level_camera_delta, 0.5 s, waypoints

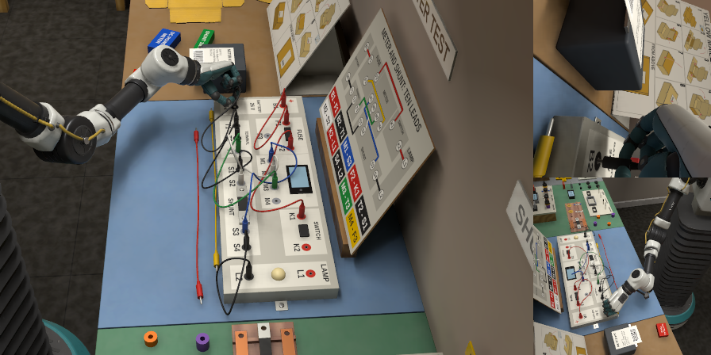R -35 1073 1380, 68 70 -24, 42 -11 90, 0, tips 16 37 106, 18 57 109, 7 45 63, -10 43 56, -22 41 51. Base. Camera 1131, 2 69 72, 100 -3 0

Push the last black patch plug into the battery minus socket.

R497514498509514494501t506527479i507474478m500500500r500501499l500500500 B500500500
